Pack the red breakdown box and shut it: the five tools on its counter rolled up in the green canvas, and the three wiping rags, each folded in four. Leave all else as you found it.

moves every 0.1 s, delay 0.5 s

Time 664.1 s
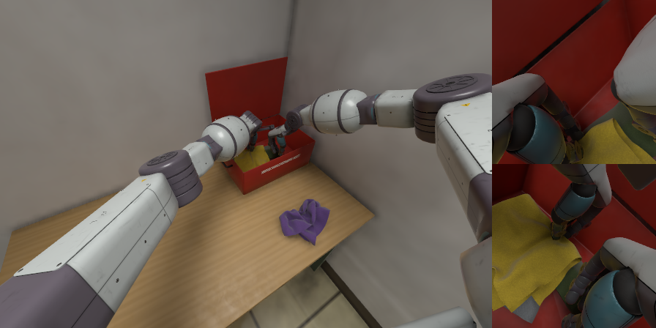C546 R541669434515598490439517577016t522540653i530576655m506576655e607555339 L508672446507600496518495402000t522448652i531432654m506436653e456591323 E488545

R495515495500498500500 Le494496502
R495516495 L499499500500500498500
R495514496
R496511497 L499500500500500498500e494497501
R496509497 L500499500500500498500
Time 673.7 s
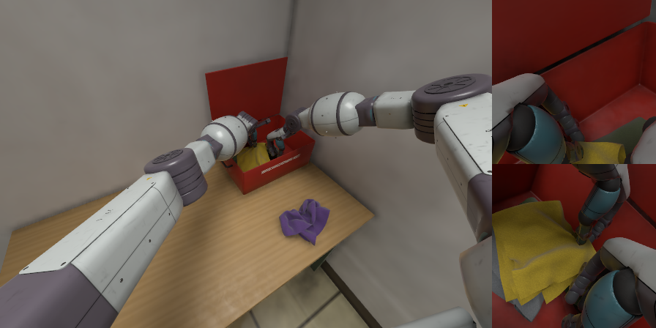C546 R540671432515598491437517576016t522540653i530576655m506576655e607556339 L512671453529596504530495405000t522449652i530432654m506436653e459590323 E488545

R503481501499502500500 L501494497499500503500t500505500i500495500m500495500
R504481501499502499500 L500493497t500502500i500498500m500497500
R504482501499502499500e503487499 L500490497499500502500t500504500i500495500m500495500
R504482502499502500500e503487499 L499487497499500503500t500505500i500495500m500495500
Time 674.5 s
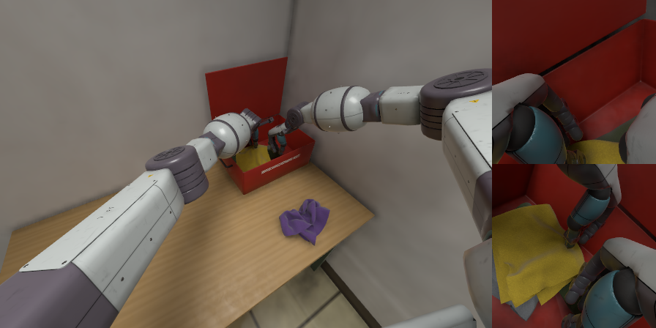C546 R541665432515598489439518577016t522540653i530576655m506576655e609553338 L513669452523597502530495405016t521460653i530424654m506424654e460588323 E488545

R503482501 L493468475495504504500e459481504
R504483502499502499500 L490472474496505503500e461485501
R502491500 L493484482497503502500e477492500
R501496501 L497495493
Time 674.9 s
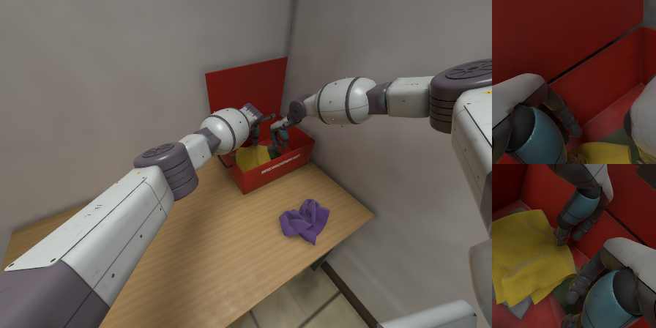C546 R543657433515598488441519578016t522540653i530576655m506576655e611548337 L512662450519598501529495404025t521465653i530419654m506419654e452587324 E488545

hold
hold
hold
hold
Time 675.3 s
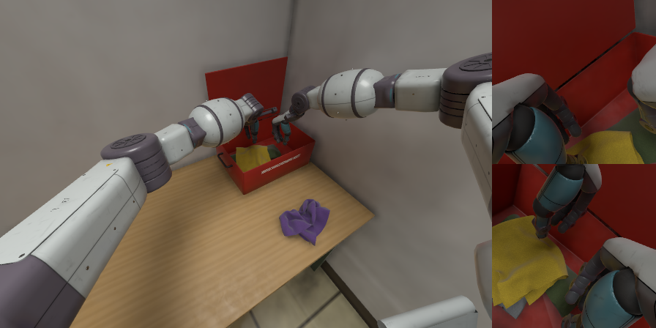C546 R544650433515598486443520580016t522540653i530576655m506576655e612544336 L509650440514599496525493403025t521465653i530419654m506419654e437581326 E488545

R499500498
R499500498 L499500499
hold
R500500500
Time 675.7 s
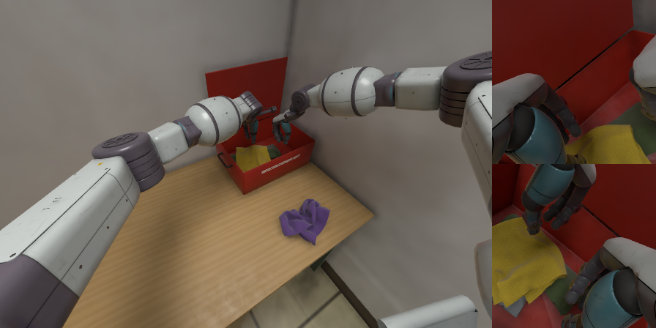C546 R545649433515598485444521580016t522540653i530576655m506576655e612544336 L509649438513599495524492403025t521465653i530419654m506419654e435580325 E488545

L500500500
hold
Lt500501500i500499500m500499500
R500494499t500499500i500501500m500501500 L499494496499501500500
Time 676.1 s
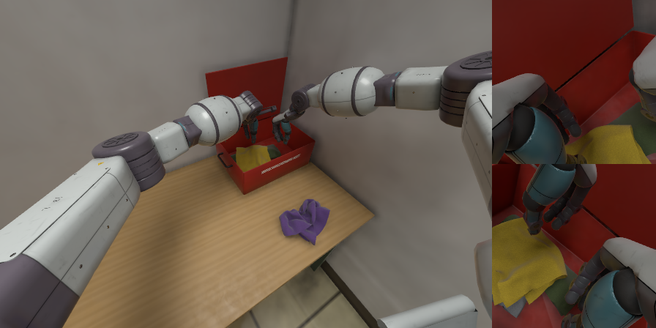C546 R545649433515598485444521580016t522540653i530576655m506576655e612544336 L509649439514599495524492403025t521465653i530419654m506419654e435580326 E488545

R500487499499501501500t500499500i500500499m499500500 L497486492499502501500t500502500i500499500m500499500
R501477497499502502500t500497500i500502500m500503500 L495475485500503502500t500503500i500497500m500497500
R502471492498503502500t500500499i499500500m500501500e512485492 L496468477500505503500t500502500i500498500m500499500
R504472486499504502500t500497500i500503501m500503500e515483489 L497470468499508503500t500504500i500496500m500496500e467486497
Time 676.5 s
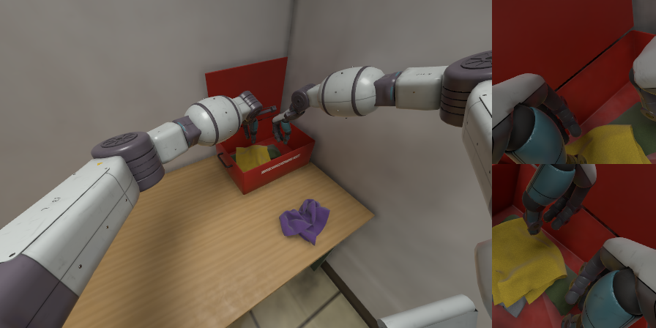C546 R544649433515598485444521580016t522540653i530576655m506576655e612543336 L508649438514599495524491403025t521465653i530419654m506419654e435580326 E488545

R505477482499504502500t500499500i500501500m500500499e517484487 L499476461498510504500t500501500i500499500m500499500e467487495
R508486478500505501500t500496500i500504500m500503500 L502483458499512504500t501504500i500496500m500496500e469491493
R510492473500505501500t500499500i500500499m500501500 L507491455499513503500t501501500i500499500m500499500e472497493
R512496469501505501500t500497500i500503500m500504500 L510495455499514503500t500504500i500496500m500496500e474499493
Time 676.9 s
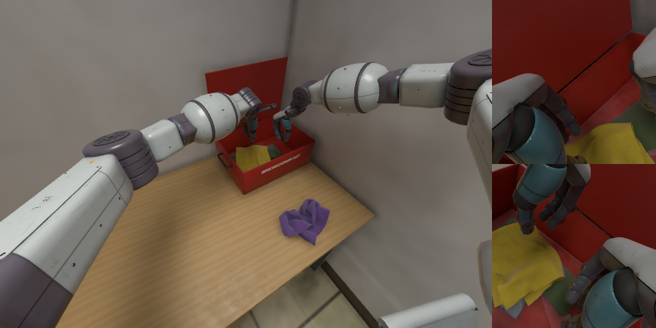C546 R544644433514598484444520581018t521539653i530577654m506577655e614542334 L507644435512599494522492403029t521467653i530417654m506417654e430578325 E488545

R513496468501505501500t500499500i500501500m500501500e532505475 L511495456500514502500t500501500i500499500m500499500e478499493
R511497471501504501500t500496500i500504500m500504500e528510477 L511497462500512502500t500504501i500497501m500497500e483499494
R509499476501503501500t500493500i500507500m500506500 L509499470500510501500m500498500e488500495
R505500486500502501500m500506500 L507501481t500502500i500498500
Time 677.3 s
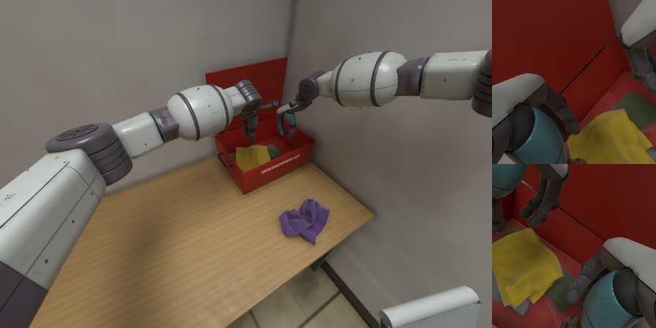C546 R546635426510598483449520584022t521537653i530579655m506579654e621535330 L506633422506600494510493401035t521470653i530414654m506414655e417573324 E488545

R502501494 L502501492499503500500
hold
hold
hold
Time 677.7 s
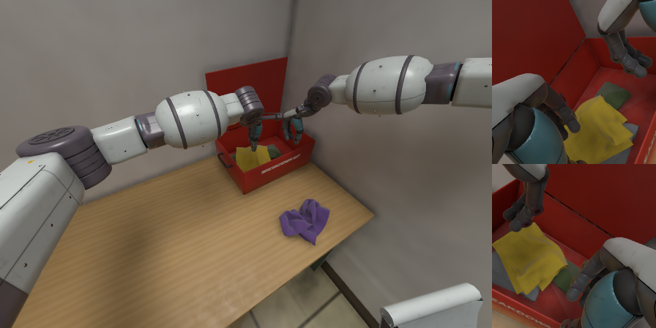C546 R551633414508598485454517587028t521534653i530582654m506582654e633536320 L510631404501600495492495400041t521473653i530411654m506411655e407573321 E488545

hold
hold
R501500501 L502500500
hold
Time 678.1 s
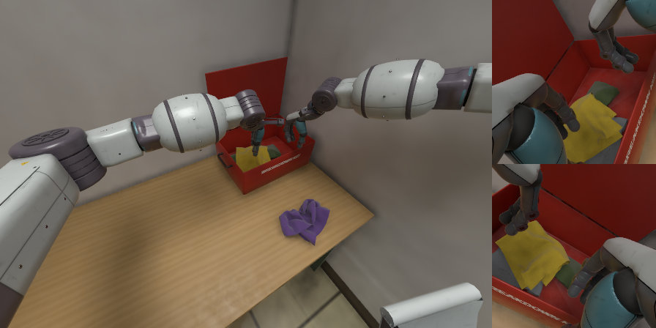C546 R552633410507599485456517588040t521528653i530588655m506588654e636536317 L511631399500600495487495401045t521475653i530409654m506410655e405573320 E488545

R501500501
hold
hold
hold
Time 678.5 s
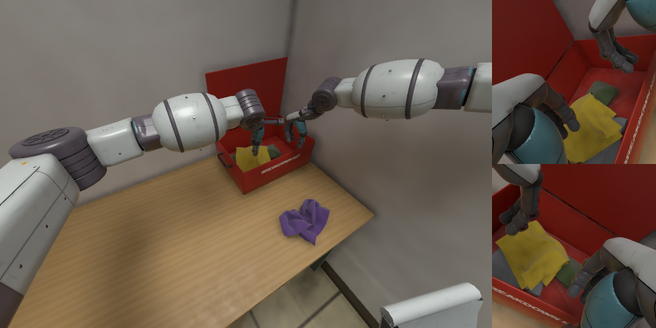C546 R552633410507599485456517588040t521528653i530588655m506588654e636536318 L511631399501600494486494401045t521475653i530409654m506410655e405573320 E488545

B500501500
B498506500
B495515500
B492524500
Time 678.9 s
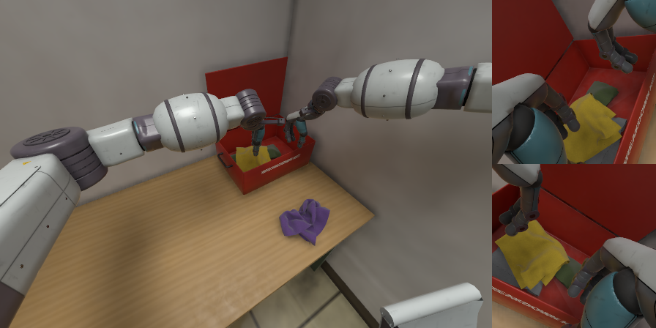C546 R553633410507599485456517588040t521528653i530588655m506588654e636536317 L512631399501600494486494401045t521475653i530409654m506410655e406573320 E488545

B490529500
B490530500
B491527500
B493521500
R504503502500500500500 B496512500
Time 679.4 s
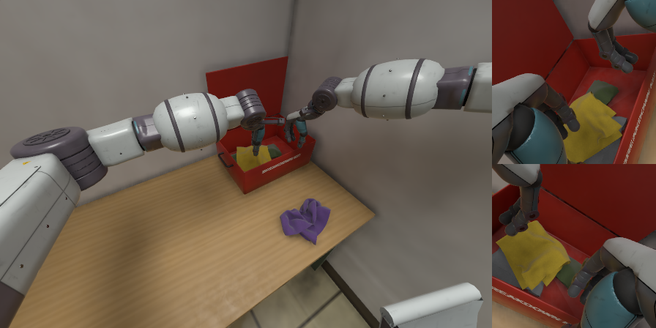C546 R552634410507599484456517588040t521528653i530588655m506588654e634536316 L511631399500600494486494401045t521475653i530409654m506410655e405573319 E488545

hold
hold
hold
R500501500
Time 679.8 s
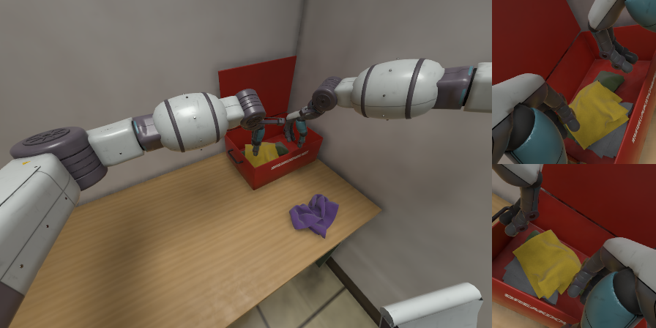C546 R553632411507599485456517588040t521528653i530588655m506588654e637536318 L512631400501600494486495401045t521475653i530409654m506410655e407573321 E488545

hold
hold
hold
hold
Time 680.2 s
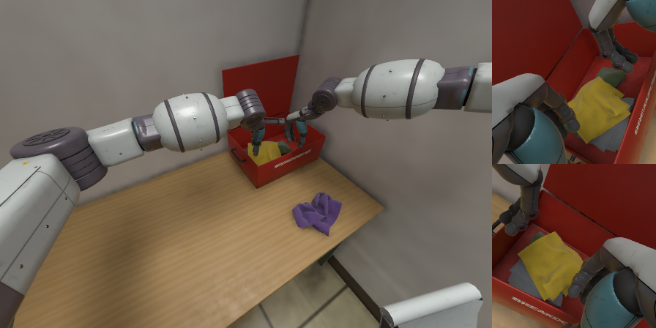C546 R553633410508599485456517588040t521528653i530588655m506588654e636536317 L512631399501600494486494401045t521475653i530409654m506410655e406573320 E488545

hold
hold
R505500492 L502500490501503500500
R511501483500501500500t500499500i500501500m500501500 L505500478501506500500m500499500
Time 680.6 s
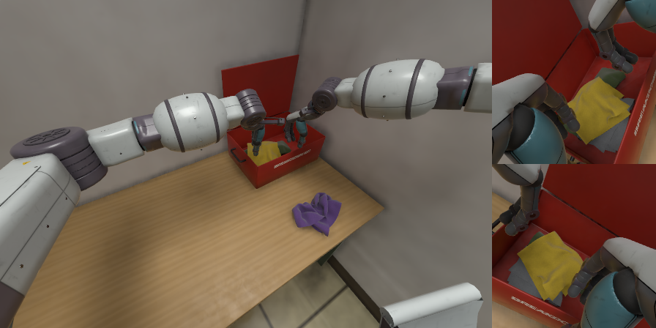C546 R553633410507599485456517588040t521528653i530588655m506588654e636536317 L512631399501600494486494401045t521475653i530409654m506410655e406573320 E488545

R520502472500502500500 L508502464502509500500
R525503466500503500500i500501500m500501500 L512503456503510500500t500501500i500499500m500499500e485504492
R528506463500503500500t500499500i500501500m500501500 L514505453503511500500e486504493
R528509463500503501500t500498500i500501500m500502500 L516506454502511500500m500499500e490505494
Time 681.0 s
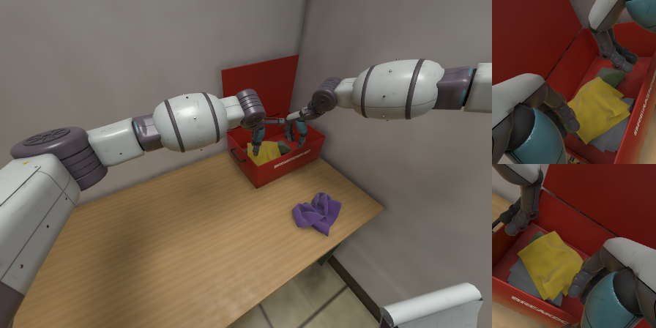C546 R553633410507599485456517588040t521528653i530588655m506588654e636536317 L512631399501600494486494401045t521475653i530409654m506410655e406573320 E488545

R528512464500503501500i500501500 L517509455501511500500t500501500e494508495
R528512466500503500500i500501500e527518460 L519509457500511500500e498508497
R528512467500503500500t501499500i500501500e524517460 L522509458500510500500e503508499
R530515467500503500500t501498500i500502500m500501500 L524512459499510500500e507510501
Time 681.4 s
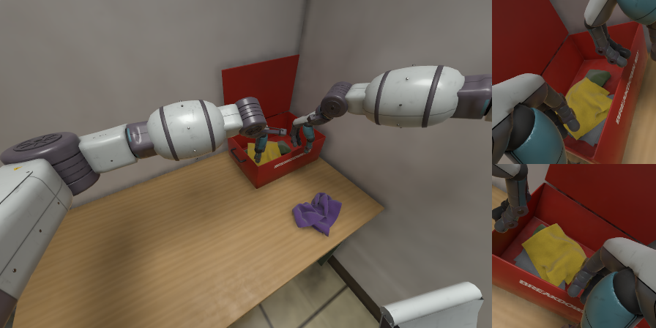C546 R560634401507599485458517589041t521527653i530589655m506589654e644538309 L514632387500600497476497403046t521475653i530409654m506409655e401575318 E488545

R529516469501502501500i500501500 L524515460499509500500e510512501
R529520470501502500500i500501500m500501500 L524518462499509500500t500501500i500499500m500499500e511513501
R528522472501502500500t500499500 L524521463499508500500e513516501
R527524473501502501500t500499500i500501500m500501500 L524522464499508500500e515517501
